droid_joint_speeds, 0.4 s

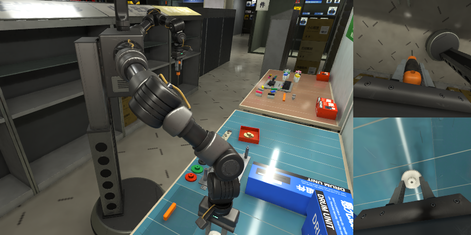R joints 83 84 -125 76 -49 8 -142, 299 -713 30, 0 0 -100, -74 67 0, 38. L joints 129 57 -125 130 -77 15 114, 400 380 290, 0 0 -100, -69 -72 0, 33. Torso joints 802. Base. Camera 86 -1112 661, 18 87 -45, 98 -19 2

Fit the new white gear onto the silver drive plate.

[-0.05, -0.03, -0.01, -0.03, 0.06, 0.02, 0.02, 0.66, 0.00, 0.00, 0.00, 0.00, 0.00, 0.00, 0.00, 0.99, 0.000, 0.000, 0.000, 0.000]
